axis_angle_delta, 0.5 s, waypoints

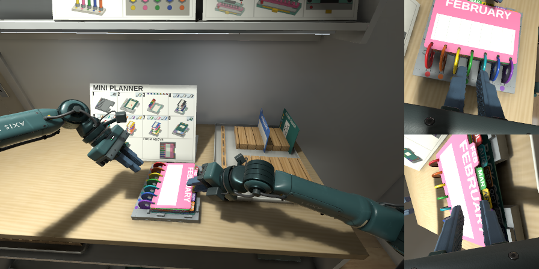R 452 -22 71, 45 66 -61, -10 -63 -77, 23. L 505 145 119, -9 -59 -80, -99 17 -2, 15. Base. Head -6 35. Camera 117 -9 491, 81 -9 -57, -11 -99 0

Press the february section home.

right position: 1.7 0.7 2.2; rotation: -0.71 0.59 0.37 16.3; gripper: 0.0
left position: 0.0 0.0 0.0
base: 0.0 0.0 0.0
head: 0.1 0.0
